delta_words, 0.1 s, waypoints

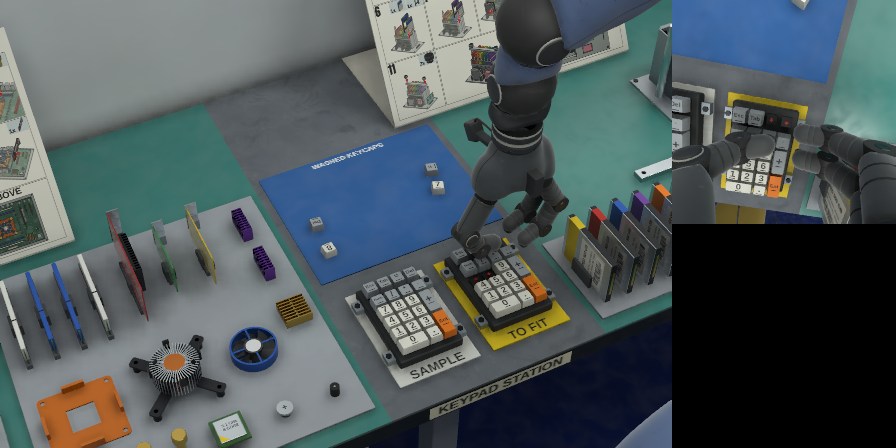R 183 1068 1003, 0 100 0, 85 0 53, 19, tips 0 -21 159, 15 19 160, -15 20 160. Camera 1964, -2 72 70, 100 3 0

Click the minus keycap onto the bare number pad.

R right 14 down 1 away 2 tipaway 1 tipright 3 open 1t500500500i500499500m500500500
